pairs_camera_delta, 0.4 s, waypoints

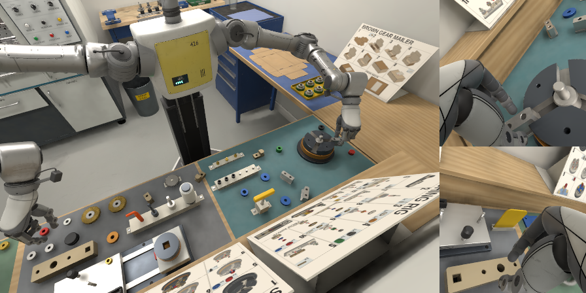R -495 244 575, 7 66 75, -28 73 -62, 10, tips 16 33 135, 17 71 136, 7 47 81, -11 43 71. L 509 -32 855, 6 69 72, 8 -72 69, 15, tips 15 -29 134, 16 -73 135, 7 -46 77, -11 -43 70. Camera 732, -6 -66 -75

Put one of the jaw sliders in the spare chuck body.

R: position x=+0 y=+0 z=+0 grip=+1 thumb thumb_x=+0 thumb_y=+0 thumb_z=+0 index index_x=+0 index_y=+0 index_z=+0 middle middle_x=+0 middle_y=+0 middle_z=+0 ring ring_x=+0 ring_y=+0 ring_z=+0 | L: position x=+34 y=+0 z=-3 grip=-1 thumb thumb_x=+0 thumb_y=+0 thumb_z=+0 index index_x=+0 index_y=+1 index_z=+0 middle middle_x=+0 middle_y=+0 middle_z=+3 ring ring_x=+0 ring_y=+0 ring_z=+1
